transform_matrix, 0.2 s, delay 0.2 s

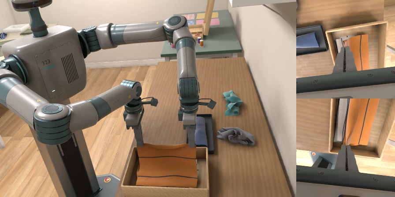R 487 57 149, 0 0 -100, 50 -87 0, 3. L 676 166 148, 0 0 -100, 50 -87 0, 3. Base. Camera 1180 -570 895, -60 62 -50, 76 63 -13
right matrix: 0.866 0.499 -0.002 0.487 0.499 -0.866 -0.003 0.057 -0.003 0.001 -1.000 0.149; gripper: 0.003
left matrix: 0.867 0.498 0.001 0.676 0.498 -0.867 -0.004 0.166 -0.001 0.004 -1.000 0.148; gripper: 0.003
base: 0.000 0.000 0.000

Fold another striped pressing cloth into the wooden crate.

right matrix: 0.867 0.499 -0.001 0.482 0.499 -0.867 0.000 0.066 -0.001 -0.001 -1.000 0.139; gripper: 0.000
left matrix: 0.867 0.498 0.000 0.671 0.498 -0.867 -0.003 0.174 -0.001 0.003 -1.000 0.138; gripper: 0.005
